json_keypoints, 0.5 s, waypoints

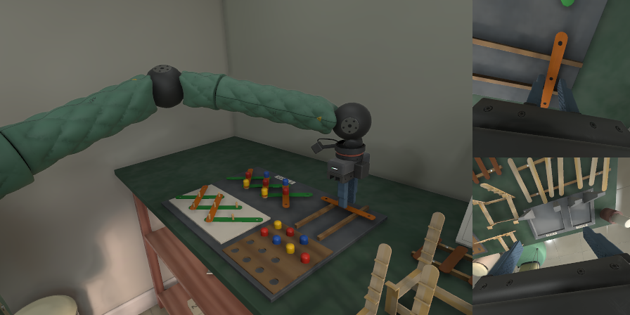R 679 -511 254, 0 0 -100, 0 -100 0, 110. L 888 -26 41, 0 0 -100, 100 5 0, 25. Base. Camera 309 -445 422, 49 80 -34, 83 -54 -9
{"right": {"points": [678.9, -511.4, 374.4, 678.7, -446.2, 254.6, 678.7, -576.2, 254.3]}, "left": {"points": [888.0, -26.0, 161.3, 910.3, -24.9, 41.2, 865.0, -27.2, 41.3]}, "base": [0.0, 0.0, 0.000]}

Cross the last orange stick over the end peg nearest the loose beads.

{"right": {"points": [679.2, -511.1, 374.5, 679.0, -446.0, 254.6, 679.0, -576.0, 254.4]}, "left": {"points": [888.1, -25.3, 150.3, 910.3, -24.2, 30.2, 865.1, -26.5, 30.3]}}
